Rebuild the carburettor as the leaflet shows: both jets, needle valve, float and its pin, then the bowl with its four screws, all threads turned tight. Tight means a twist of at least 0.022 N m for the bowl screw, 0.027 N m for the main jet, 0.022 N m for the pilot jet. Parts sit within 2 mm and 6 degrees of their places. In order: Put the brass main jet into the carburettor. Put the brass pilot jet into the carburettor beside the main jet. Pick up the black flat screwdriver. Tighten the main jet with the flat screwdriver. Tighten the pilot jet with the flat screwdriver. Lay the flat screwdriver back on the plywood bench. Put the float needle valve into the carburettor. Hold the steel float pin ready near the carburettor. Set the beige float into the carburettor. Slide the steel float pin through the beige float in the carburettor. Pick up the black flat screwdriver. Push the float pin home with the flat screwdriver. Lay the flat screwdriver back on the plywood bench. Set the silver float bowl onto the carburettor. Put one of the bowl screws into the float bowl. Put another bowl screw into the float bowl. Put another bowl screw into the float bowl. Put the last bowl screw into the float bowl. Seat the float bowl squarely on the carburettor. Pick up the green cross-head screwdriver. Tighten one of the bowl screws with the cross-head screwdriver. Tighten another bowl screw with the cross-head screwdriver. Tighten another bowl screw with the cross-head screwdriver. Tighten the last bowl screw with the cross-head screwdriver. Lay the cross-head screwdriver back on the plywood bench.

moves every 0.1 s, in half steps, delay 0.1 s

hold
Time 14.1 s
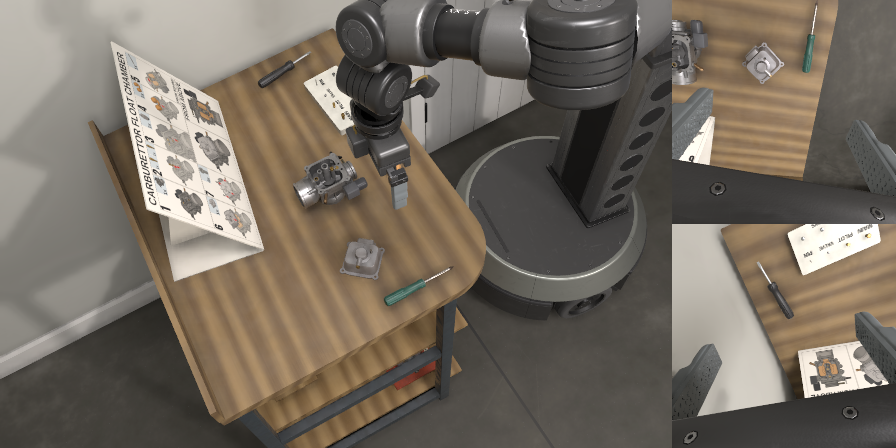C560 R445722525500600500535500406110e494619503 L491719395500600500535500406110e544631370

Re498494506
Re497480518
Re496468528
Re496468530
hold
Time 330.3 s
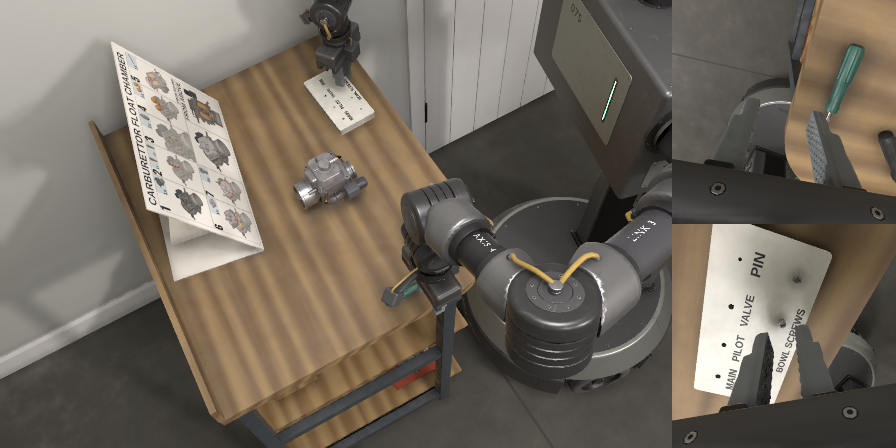C560 R468793508500600500549500587020e494695556 L507778367500600500454500589040e537686320

R500522498
hold
hold
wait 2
R502500500498500500480
hold
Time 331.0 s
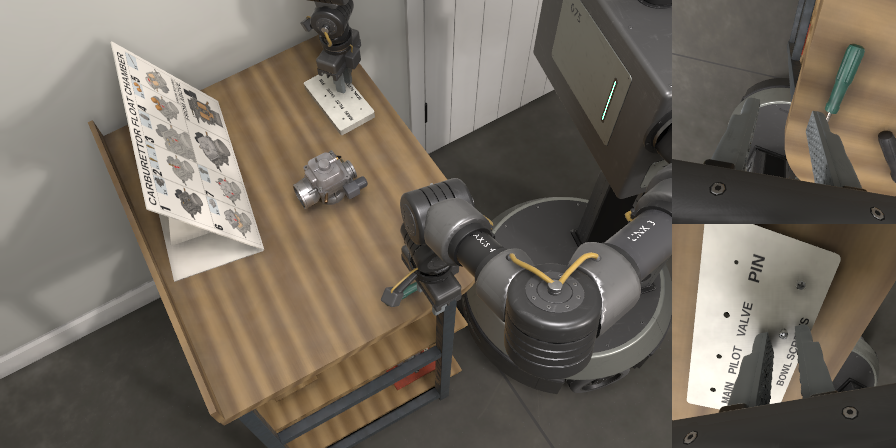C560 R468797508500600500549500587020e493698555 L507778367500600500454500589040e537686320

hold
hold
hold
hold
hold
hold
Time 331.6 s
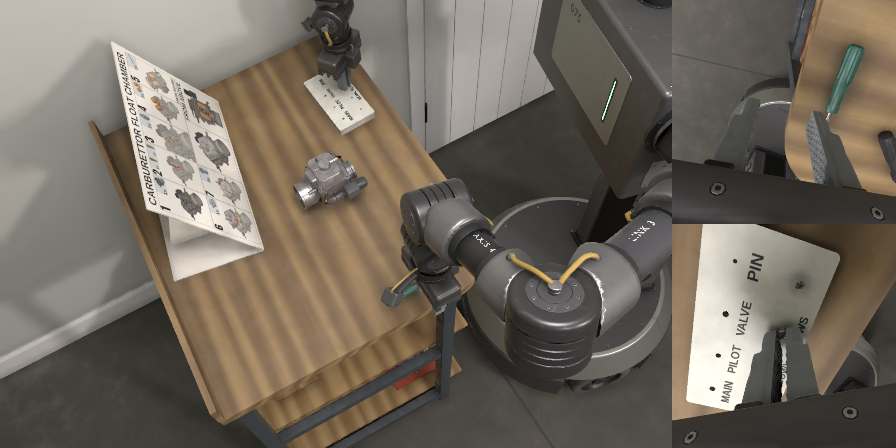C560 R469797508500600500549500587006e493698556 L507778367500600500454500589040e537686320

R500490500
R500484500
R500486500
R500494500
hold
hold
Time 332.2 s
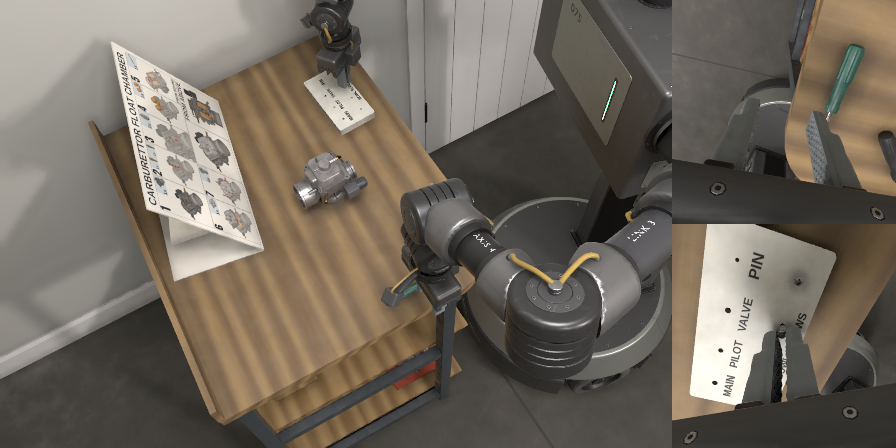C560 R469794508500600500549500587006e493697556 L507778367500600500454500589040e537686320

hold
R500482498
R501468496
R501462482
R504468466502498500500
R503466436502494500500e476470451
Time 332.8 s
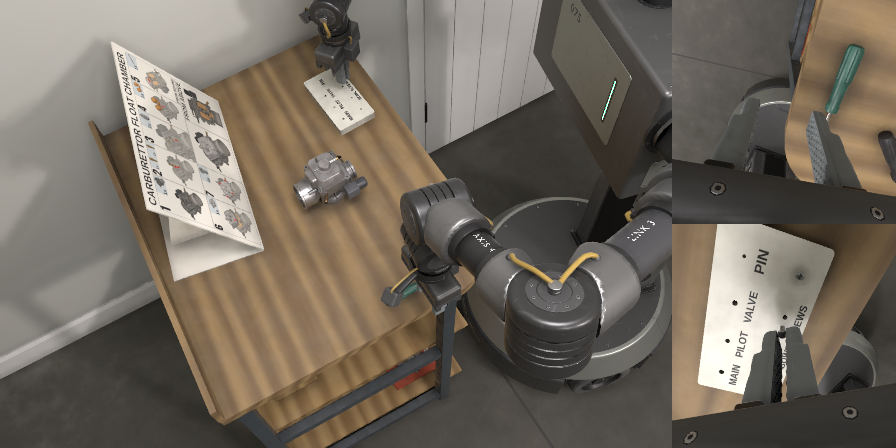C560 R469790507500600499549500587006e494695556 L507778367500600500454500589040e537686320

R506458412500490500500e470464430
R506450387500488500500e466460408
R508448375500488500500e467460399
R508452367500488500500
R508460365500488498500
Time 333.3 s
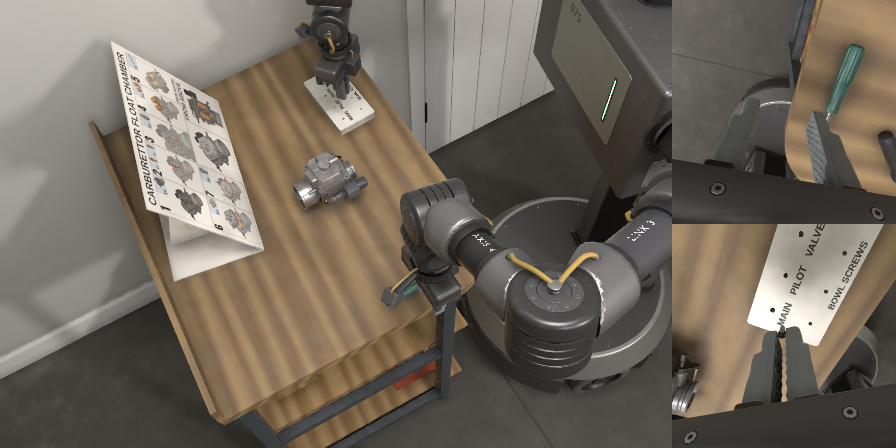C560 R470778482500600500542500591006e485685533 L507778367500600500454500589040e537686320

R508474363500488498500
R508484363500486500500
R508494367500486502500
R508498377498488502500e501498382
R507500406498492500500
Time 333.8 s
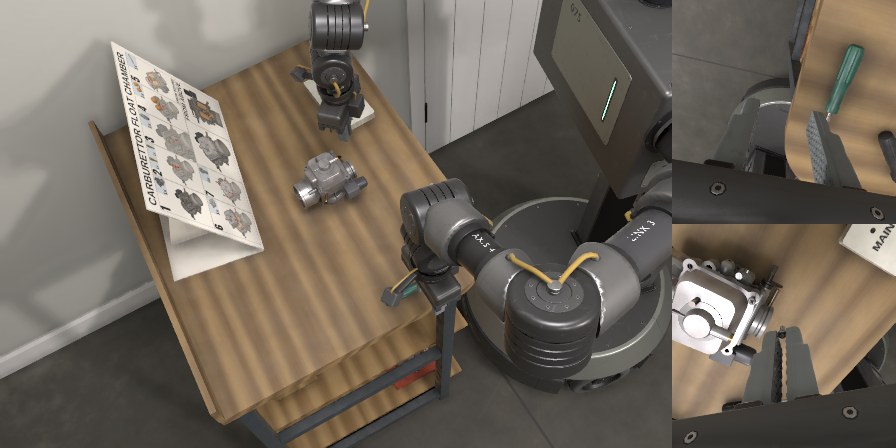C560 R471773449500600501531499595006e482683502 L507778367500600500454500589040e537686320

R504498434498494500500
R502500466
hold
R498500500
hold
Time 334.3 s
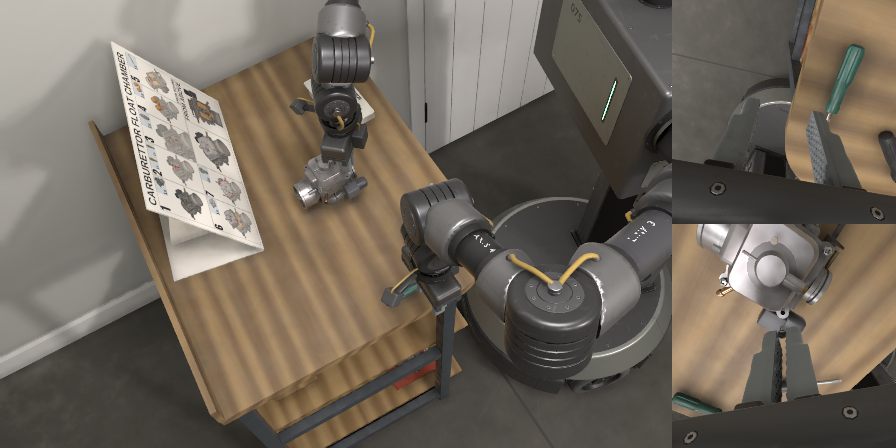C560 R472773437500600500528500596006e482683493 L507778367500600500454500589040e537686320

R500500500
R502508500500500502500
R500524502
R500534502499500504500
R500536502
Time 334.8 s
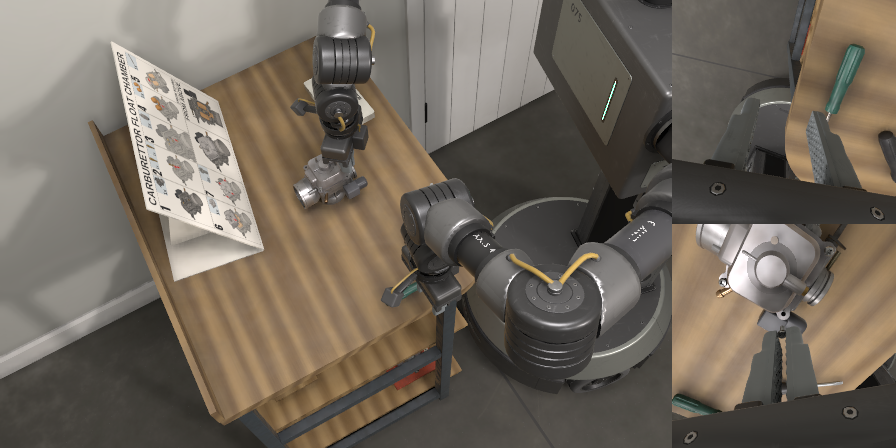C560 R472775437499600500528500596006e482684493 L507778367500600500454500589040e537686320

R500526500
hold
hold
hold
R500500500
hold
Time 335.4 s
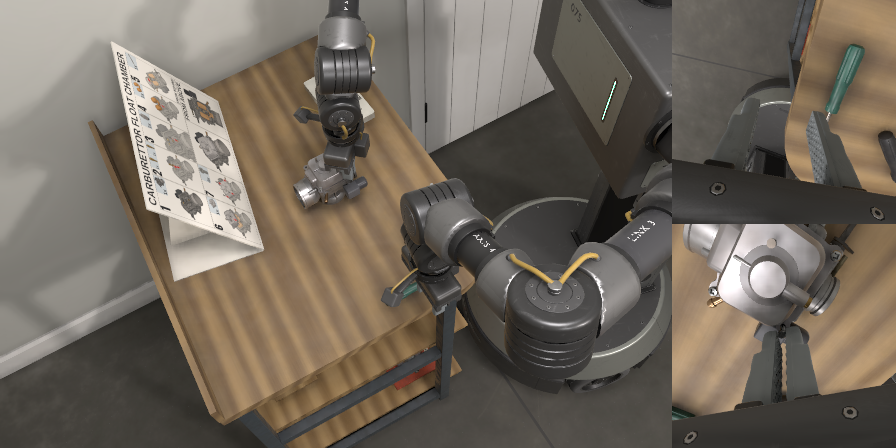C560 R472781437498600500528501596006e481688493 L507778367500600500454500589040e537686320

hold
hold
R500502500
R500504500
hold
R500502500
R500502500
hold
R500504500
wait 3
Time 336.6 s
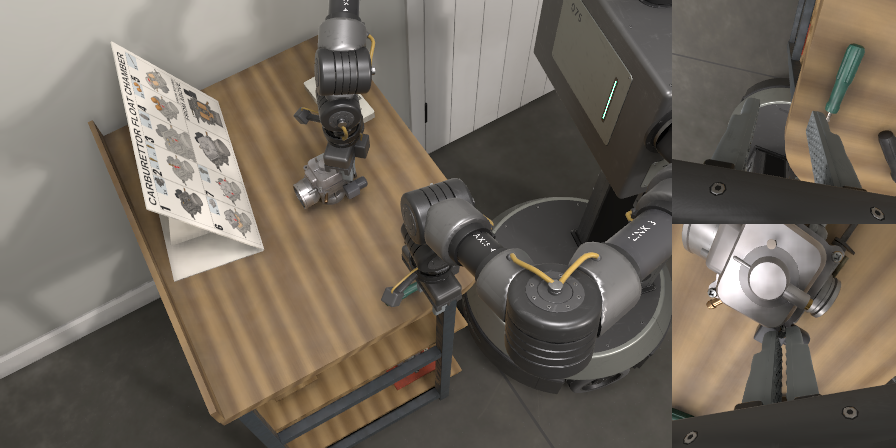C560 R472781437498600500528501596006e481688493 L507778367500600500454500589040e537686320

hold
R500502500
hold
R502500500
hold
hold
hold
R500500502
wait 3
R500500498
hold
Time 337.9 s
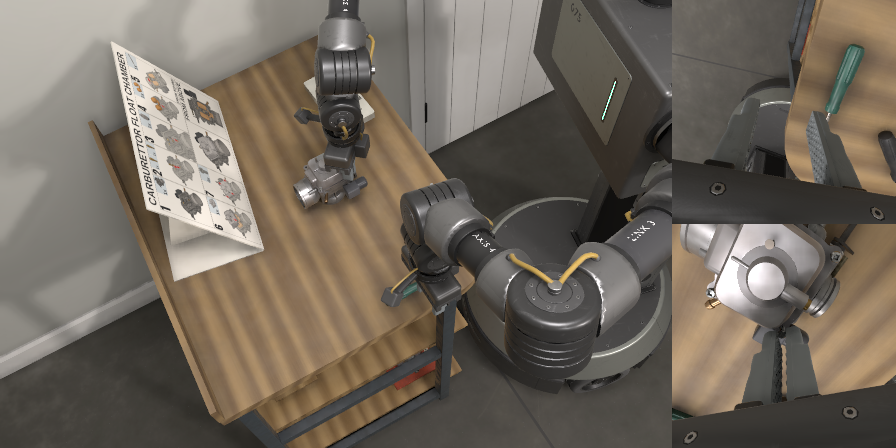C560 R472781437498600500528501596006e481688493 L507778367500600500454500589040e537686320

hold
R500502500
hold
hold
hold
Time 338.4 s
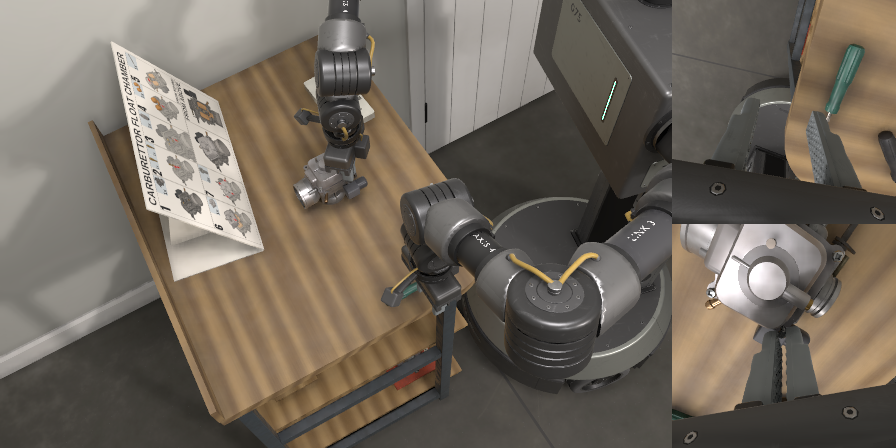C560 R472782437498600500528501596006e481689493 L507778367500600500454500589040e537686320

R502500500
hold
R502502500
hold
R500502500
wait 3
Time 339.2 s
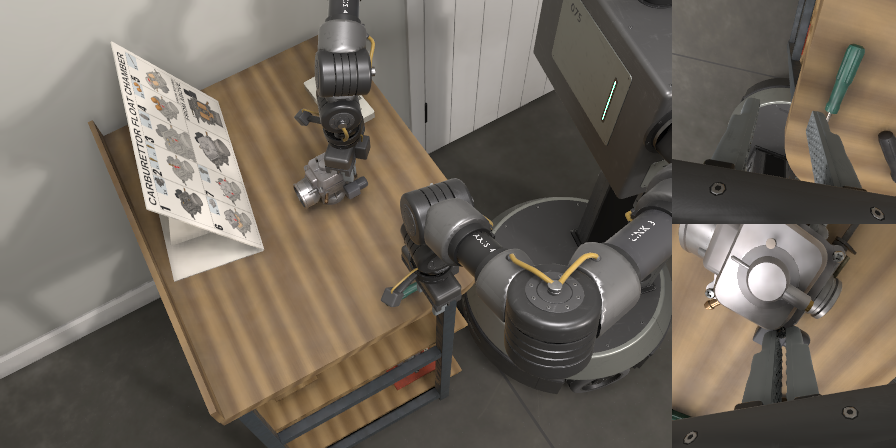C560 R472782437498600500528501596006e481689493 L507778367500600500454500589040e537686320

R500500502500500500510
hold
hold
hold
R500490500
R500472498
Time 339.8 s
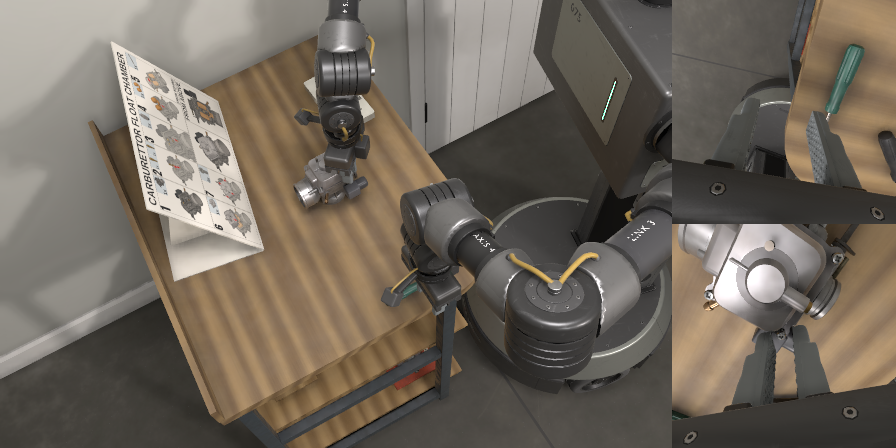C560 R472782437498600500528501596016e481689493 L507778367500600500454500589040e537686320

R500458498
R502454500
R502464502
hold
hold
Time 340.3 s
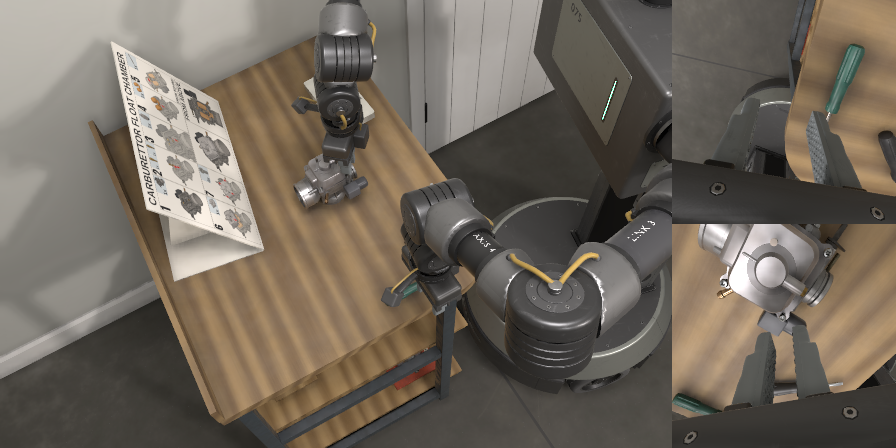C560 R472773437498600499528501596016e482683494 L507778367500600500454500589040e537686320

hold
R498494522500480500504
R493488550502458500500e502476543
R487478583502432500500e505464574
R485474607502414500500e509462595
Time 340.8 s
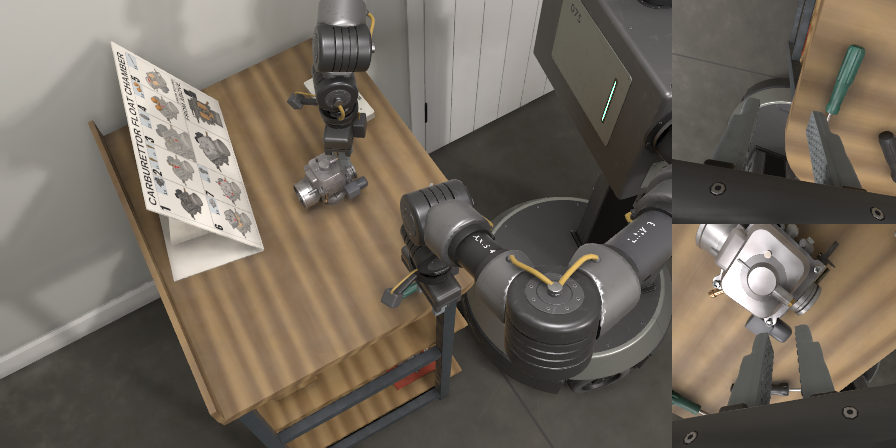C560 R471771445498600500503500600020e483680501 L507778367500600500454500589040e537686320

R482470623502400498500e516460615
R483472627502394498500e522466614
R483484631502390498500e527474612
R483500629502390498500
R481524629502390498500
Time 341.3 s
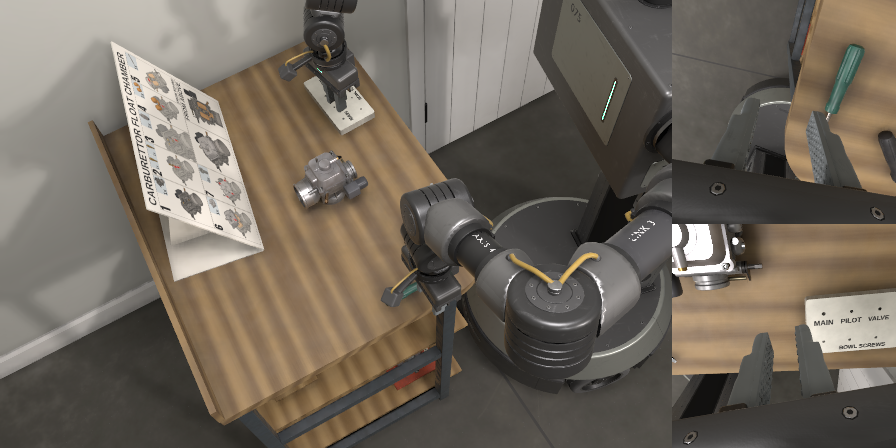C560 R467766476499600500425499566020e488673529 L507778367500600500454500589040e537686320

R481544627500392498500e520540603
R481562627500394498500e519554599
R482570621500398500500e520566593
R483570615502404500500e521560577
R488564603502412500500e522564569
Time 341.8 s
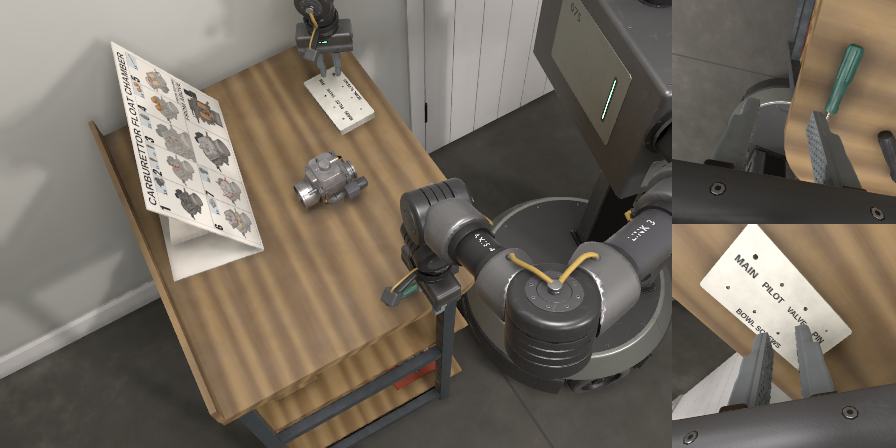C560 R463781506500600500401500485020e493685552 L507778367500600500454500589040e537686320

R489548581502430500500e519548550
R491536559500448500500
R494518531500472502500
R498506512500488500500
hold
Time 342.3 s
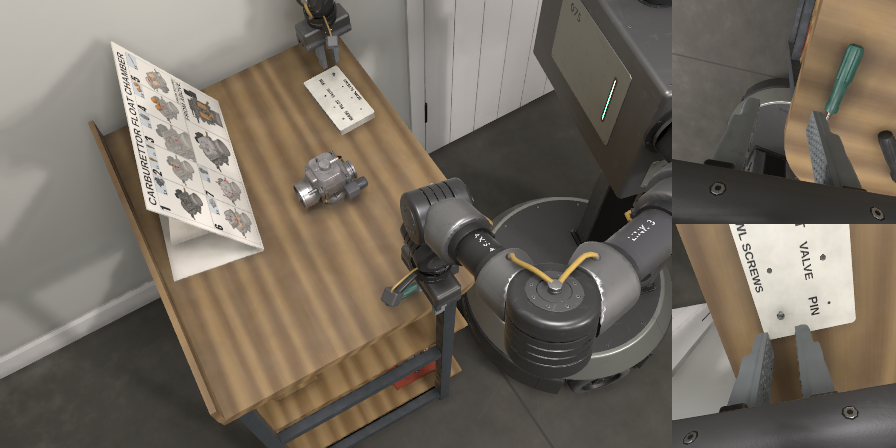C560 R461788519500600500414500450020e497692560 L507778367500600500454500589040e537686320

R500498498
hold
hold
R502520498
R505538497500502502500
R505544497
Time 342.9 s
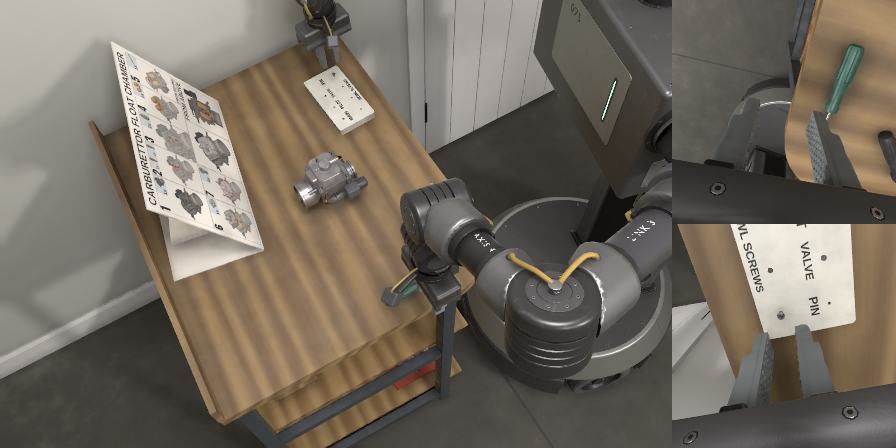C560 R461790519500600500414500449020e496694560 L507778367500600500454500589040e537686320

R502536498e496536501
R500520500
hold
hold
hold
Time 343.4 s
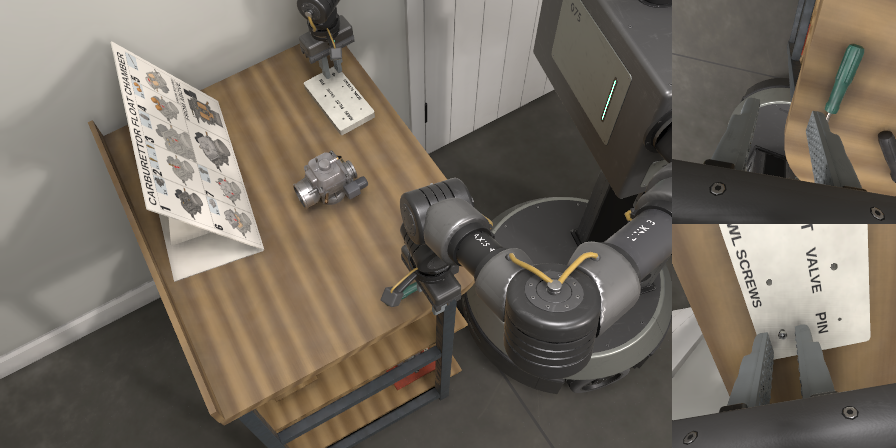C560 R462797518500600500413500450020e496698560 L507778367500600500454500589040e537686320

hold
R500500500500500500480
hold
hold
hold
hold
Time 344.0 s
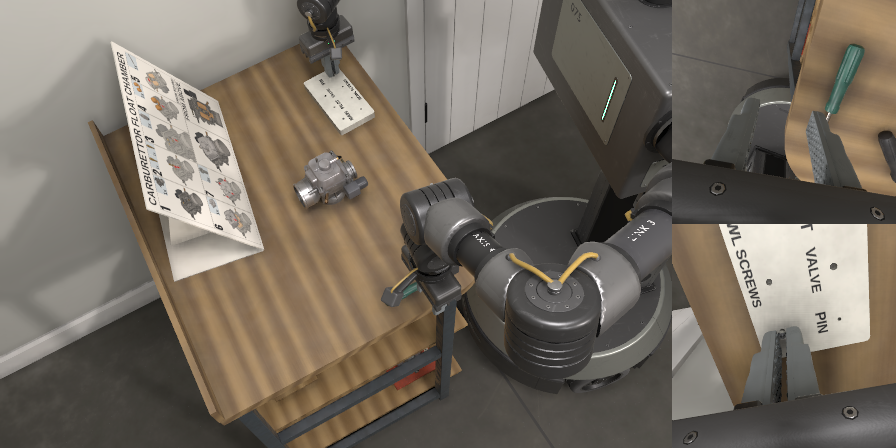C560 R462796518499600500413500450006e496698560 L507778367500600500454500589040e537686320

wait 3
R500492500
R500486500
R500486500
hold
hold
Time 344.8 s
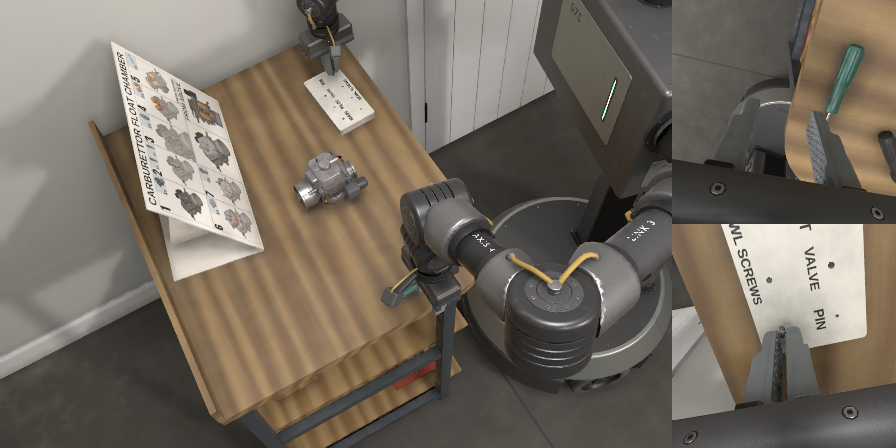C560 R462794518499600500413499450006e496697560 L507778367500600500454500589040e537686320

hold
R500482498
R499468494
R498466479500496500500
R495476462500492500500
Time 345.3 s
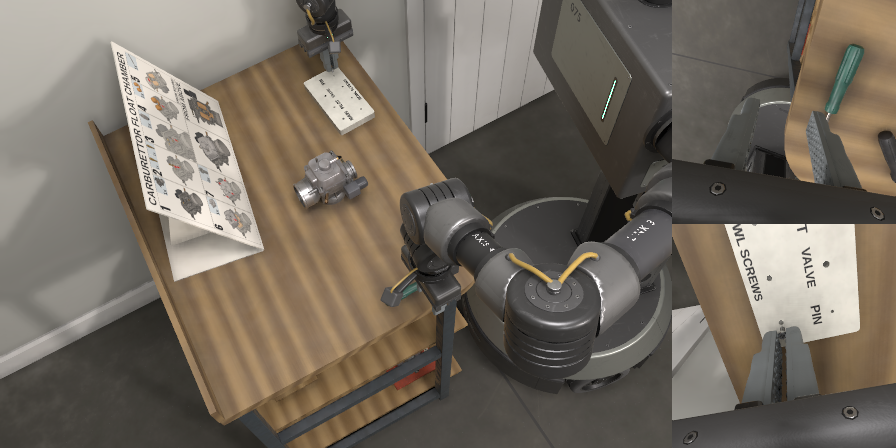C560 R461791518499600500413499450006e497696561 L507778367500600500454500589040e537686320

R488480433500484500500
R482478405500478498500
R481472379500474498500
R479468368500472500500
R478468362500470500500
